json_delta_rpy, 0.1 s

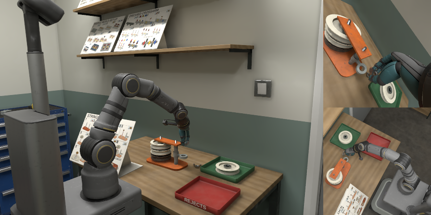R 566 4 158, 0 0 -100, 94 34 0, 14, tips 13 24 104, 18 49 106, 4 51 105. Base. Camera -412 -765 574, 71 68 -18, 68 -73 -2

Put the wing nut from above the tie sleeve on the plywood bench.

{"arm": {"position": {"x": -2.2, "y": -7.1, "z": -18.6}, "rotation": {"roll": 0.0, "pitch": -0.1, "yaw": 1.5}, "grip": 0.00}}
